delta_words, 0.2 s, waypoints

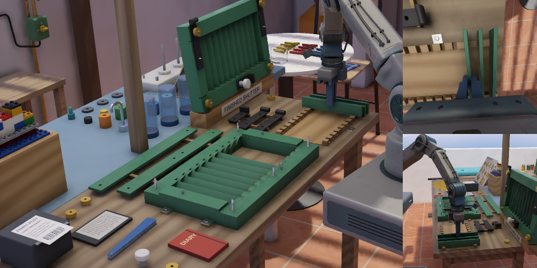R 362 776 1977, 0 100 0, 56 0 83, 7. Base. Camera 1608, -2 40 92, 100 6 0

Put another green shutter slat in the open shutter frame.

R left 8 up 42 near 10 tipnear 2 tipleft 1 close 7
